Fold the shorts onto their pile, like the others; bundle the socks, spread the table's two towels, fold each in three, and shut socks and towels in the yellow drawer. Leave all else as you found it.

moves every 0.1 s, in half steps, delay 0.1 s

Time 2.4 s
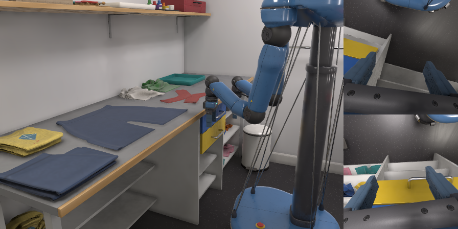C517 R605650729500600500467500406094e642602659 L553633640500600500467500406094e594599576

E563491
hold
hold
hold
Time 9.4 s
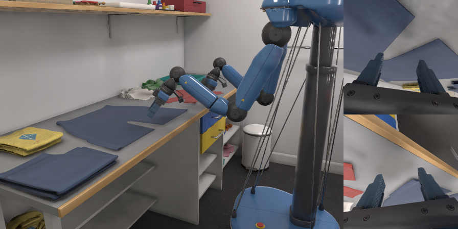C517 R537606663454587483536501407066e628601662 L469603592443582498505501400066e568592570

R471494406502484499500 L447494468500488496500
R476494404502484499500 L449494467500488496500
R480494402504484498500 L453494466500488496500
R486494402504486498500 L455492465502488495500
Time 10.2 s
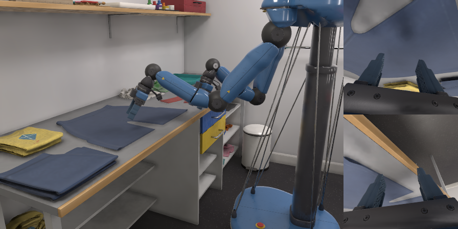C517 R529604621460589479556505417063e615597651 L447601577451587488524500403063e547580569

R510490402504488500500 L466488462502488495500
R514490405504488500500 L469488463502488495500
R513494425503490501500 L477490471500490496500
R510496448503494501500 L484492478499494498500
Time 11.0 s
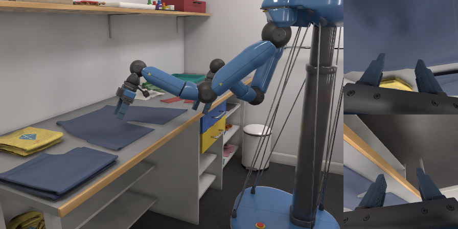C517 R532601594462590478564509424060e611594641 L438598567458589484535500406060e538571567

R500500500 E498500
E485503
E459508
E426515
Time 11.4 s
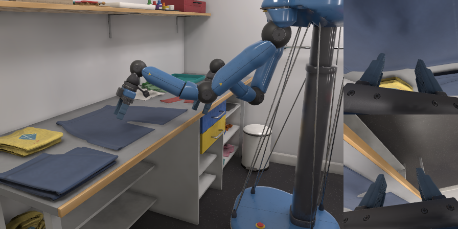C517 R532602594462590478564509424060e611594641 L438598567458589484535500406060e538571567

E394522
E370527
E356530
E354531
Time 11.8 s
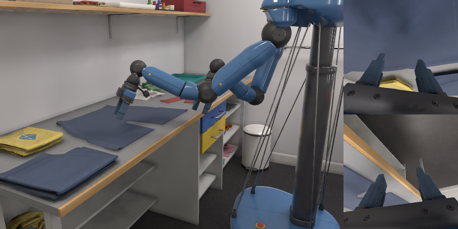C517 R532602594462590478564509424060e611594641 L438598567458589484535500406060e538571567

E364529
E384524
E414518
E449511
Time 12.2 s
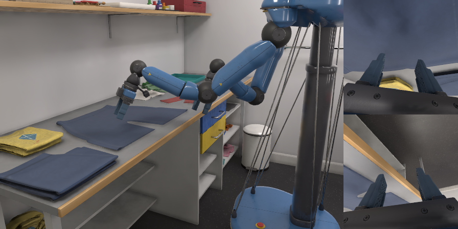C517 R532602594462590478564509424060e611594641 L438598567458589484535500406060e538571567

hold
hold
hold
hold
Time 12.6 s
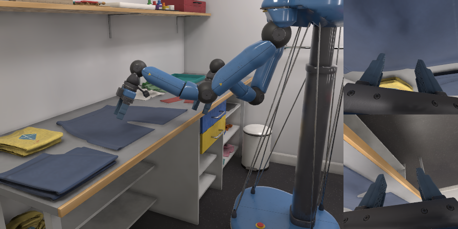C517 R532602594462590478564509424060e611594641 L438598567458589484535500406060e538571567

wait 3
B500502499
B499505497
R500500498500498500500 B499509494
B499513491
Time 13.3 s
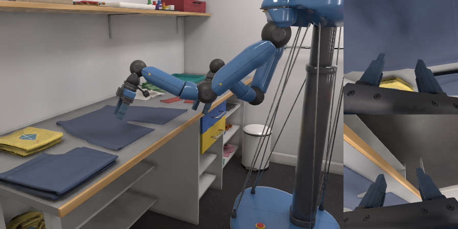C517 R532602594461590478564509424060e611594640 L438598567457589484534500406060e538571566

R500498498500500500500 B499517489
B498521487
B497524485
B497527483
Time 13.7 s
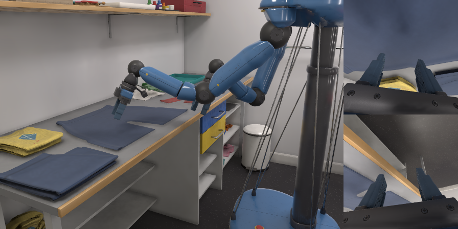C517 R529601590461590479561509422060e610594632 L435598567457589486531500405060e534571561

B497530480
B497533478
B497536476
B497540475
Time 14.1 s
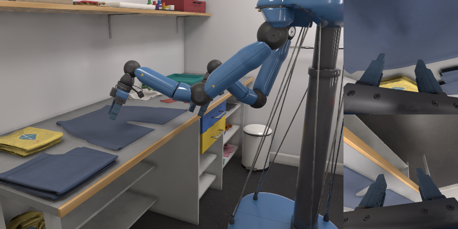C517 R525601584459590482556509418060e609594620 L430598567456589489524500403060e528571555

B497543473
B496545471
B496547469
B496549468
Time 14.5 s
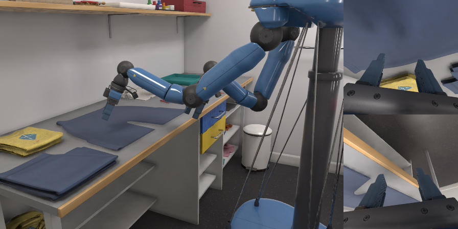C517 R519601575458590485549509413060e605594604 L422598566455589493516500401060e519571546

R500500500 B496551467
B496553466
B496555465
B496557464
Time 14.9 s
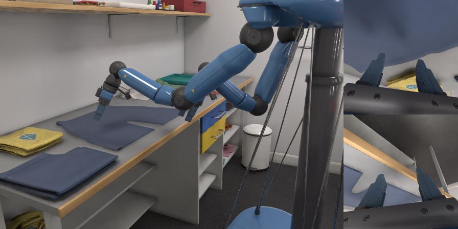C517 R510601566457590490540509409060e599594586 L413598567455589497506500400060e507571537

B496558463
B496558462
B496559461
B496560461
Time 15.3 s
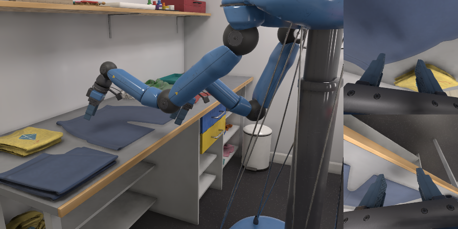C517 R500601557456590495529509405060e589594566 L403598569455589502494500400060e493571528

B495560462
B495559462
B496559462
B496559462
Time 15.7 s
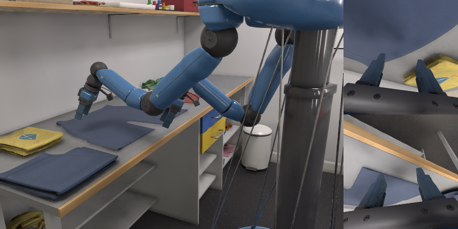C517 R488601549456590500518509402060e578594547 L393598572455589508482500402060e477571521

B496559462
B496557462
B496556463
B495555465
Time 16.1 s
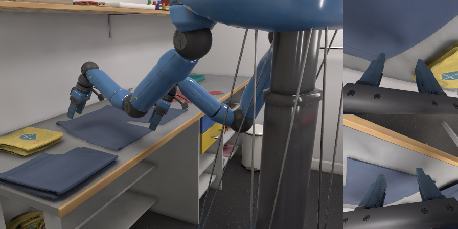C517 R475601543456590505506509401060e565594530 L384598577457589513471500404060e462571516

B495554466
B496551467
B497549468
B497547469
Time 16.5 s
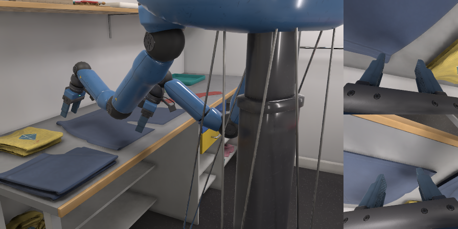C517 R463601538457590510496509400060e551594517 L376598582458589518461500408060e447571513

B496545471
B496542473
B496539475
B497536476
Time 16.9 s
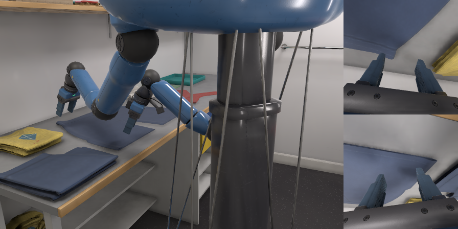C517 R453601535458590514487509401060e539594506 L370598586460589521453500412060e435571512

B497533478
B497530481
B498527483
B498524485
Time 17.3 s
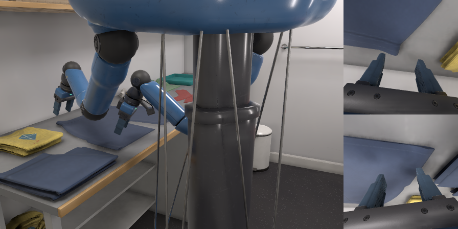C517 R445602534459590516481509402060e530594500 L366598590461589523448500415060e427571511

B498520487
B498516489
B499512492
B499509494
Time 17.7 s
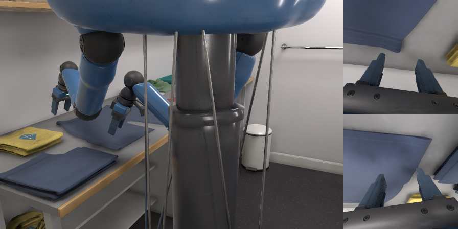C517 R441602533459590518477509403060e525594496 L364598593462589525444500417060e422571511

B499505497
hold
hold
hold
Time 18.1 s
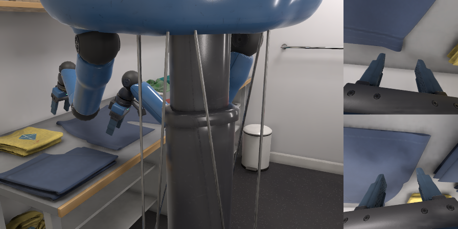C517 R440601533460590518476509403060e524594496 L363598593463589525444500417060e421571511

hold
hold
hold
R501508496498502496500 L497510508
